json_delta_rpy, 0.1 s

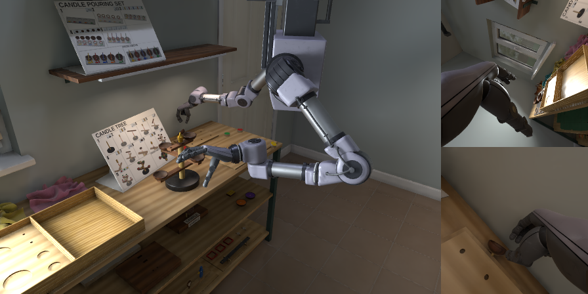R 601 -555 114, 5 -6 -100, 96 -26 6, 24, tips 15 27 124, 22 66 125, 5 67 125, -11 40 66, -27 38 60. L 315 365 310, 59 53 -61, -77 13 -63, 96, tips 15 12 123, 26 -105 124, 5 -106 125, -16 -106 122, -40 -102 103. Base. Camera 86 1252 851, 14 -89 -44, -99 -16 1

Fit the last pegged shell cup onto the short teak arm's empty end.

{"right": {"position": {"x": 0.3, "y": -0.4, "z": -0.4}}}
